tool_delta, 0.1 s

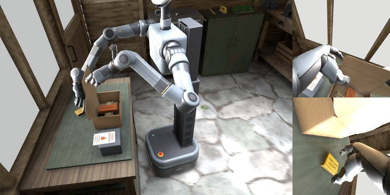R -495 834 987, -35 87 -36, 58 -10 -81, 53, tips 17 -2 124, 28 93 125, 6 44 75, -13 40 67. L -296 546 857, -49 71 50, 72 0 69, 44, tips 17 -5 124, 27 -87 125, 6 -44 75, -13 -40 66. Base. Camera 893, -4 62 78, 100 7 0

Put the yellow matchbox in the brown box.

R512502516500500500493t499505500i499494500m500500500r500500500 L500500500500500500499t500501500i500500500m500500500r500500500
